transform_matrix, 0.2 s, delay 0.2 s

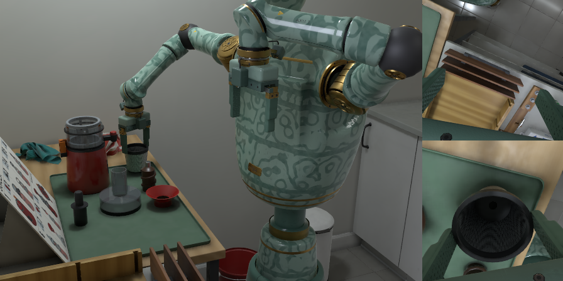R 261 -546 102, 1 1 -100, -97 -26 -1, 90. L 344 229 434, 0 0 -100, 0 100 0, 110. Base. Camera 1004 1070 775, -52 -78 -35, -84 55 1
right matrix: 0.261 -0.965 0.005 0.261 -0.965 -0.260 0.007 -0.546 -0.005 -0.007 -1.000 0.102; gripper: 0.090
left matrix: -1.000 -0.001 -0.001 0.344 -0.001 1.000 0.001 0.229 0.001 0.001 -1.000 0.434; gripper: 0.110
base: 0.000 0.000 0.000

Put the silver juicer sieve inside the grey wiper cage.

right matrix: 0.230 -0.973 0.007 0.267 -0.973 -0.230 0.004 -0.544 -0.002 -0.008 -1.000 0.189; gripper: 0.080
left matrix: -1.000 -0.001 0.000 0.344 -0.001 1.000 0.000 0.229 0.000 0.000 -1.000 0.434
base: 0.000 0.000 0.001
